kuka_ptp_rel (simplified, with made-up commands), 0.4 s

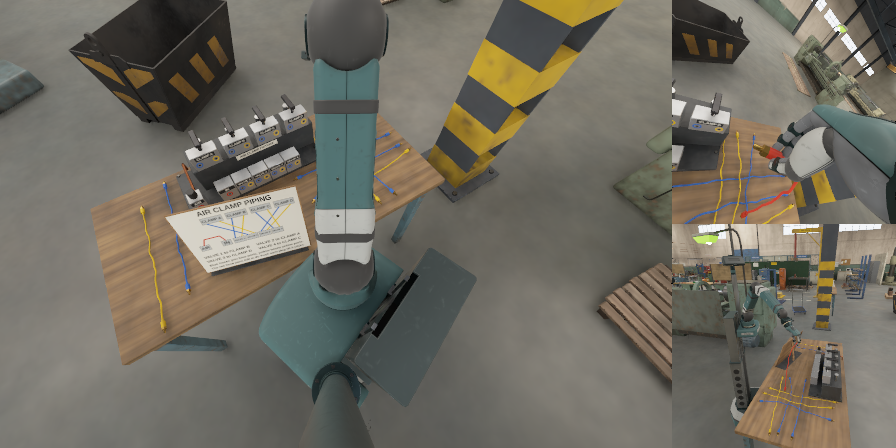R joints 51 28 93 17 4, 477 -488 1294, 8 -3 -100, 58 -81 7, 9, tips 15 32 124, 22 56 126, 5 57 125. Torso joints 880. Base. Head -51 63. Camera -25 123 1811, 28 -35 -89, -78 -62 0

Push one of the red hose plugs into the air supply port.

PTP_REL {A1 0.43, A2 -0.67, A3 0.78, A4 -0.27, A5 -0.20}
GRIP(0.0)
SET_base({forward 93.2, left 0.1, turn_left 0.06})
